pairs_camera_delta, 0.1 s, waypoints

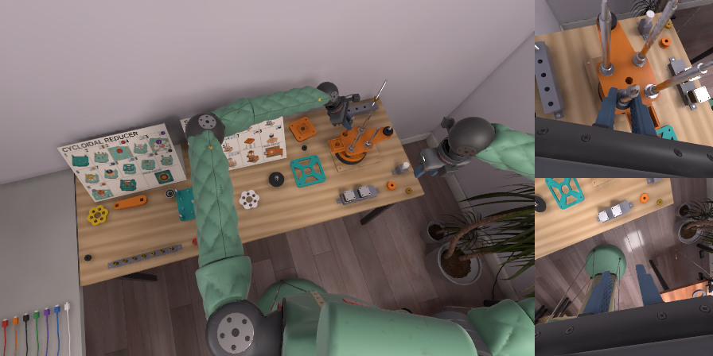R 451 -17 868, 0 36 93, 99 -12 4, 35. L 345 -226 1280, 59 43 68, -26 90 -34, 20. Base. Camera 1329, 0 -35 -94

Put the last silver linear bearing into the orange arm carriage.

R: position x=-1 y=+0 z=+0 | L: position x=+0 y=+8 z=+19 rotation rx=+0.5 ry=-1.2 rz=+0.5 grip=-3 | base forward=+0 left=+0 turn_left=+0.0
